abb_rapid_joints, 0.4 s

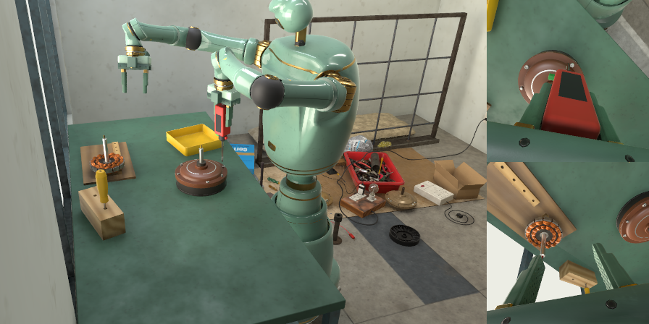R joints 106 40 -84 70 137 -105 1, 606 -237 277, 15 32 -94, -89 45 1, 63. L joints 110 20 -88 114 138 -110 154, 370 32 227, 1 0 -100, -40 92 0, 42. Torso joints 331. Base. Camera 931 1362 842, -39 -79 -47, -91 42 4
T_ROB_R: MoveAbsJ [106.2,40.0,-84.0,69.7,137.0,-104.5,1.2], vmax, fine, tool0;
T_ROB_R: g_MoveTo 63.2;
T_ROB_L: MoveAbsJ [109.7,20.0,-88.5,114.3,138.2,-110.3,154.0], vmax, fine, tool0;
T_ROB_L: g_MoveTo 41.9;
Set_torso [331.1];
Set_base [0.0,0.0,0.0];

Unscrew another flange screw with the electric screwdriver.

T_ROB_R: MoveAbsJ [106.4,40.0,-84.0,69.7,137.2,-104.7,1.3], vmax, fine, tool0;
T_ROB_L: MoveAbsJ [109.7,11.5,-87.3,99.2,139.7,-113.8,149.6], vmax, fine, tool0;
T_ROB_L: g_MoveTo 31.6;
Set_torso [329.7];
